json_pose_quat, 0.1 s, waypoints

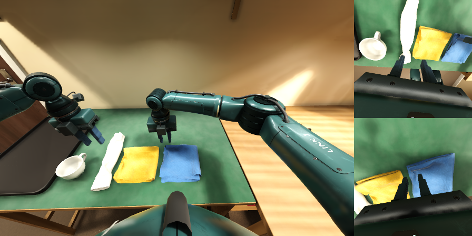R 472 51 886, 0 -7 -100, 0 -100 7, 26. L 392 293 973, 0 -16 -99, -1 -99 16, 43. Base. Head 0 40. Camera 114 0 1311, 77 0 -64, 0 -100 0
{"right": {"position": [0.472, 0.051, 0.886], "rotation": [0.037, 0.999, 0.000, -0.001], "gripper": 0.026}, "left": {"position": [0.392, 0.293, 0.973], "rotation": [0.082, 0.997, -0.003, -0.002], "gripper": 0.043}, "base": [0.000, 0.000, 0.000], "head": [0.000, 0.697]}

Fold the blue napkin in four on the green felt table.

{"right": {"position": [0.462, 0.021, 0.886], "rotation": [0.048, 0.999, 0.000, -0.002], "gripper": 0.032}, "left": {"position": [0.391, 0.292, 0.973], "rotation": [0.081, 0.997, -0.009, -0.002]}, "head": [0.000, 0.704]}
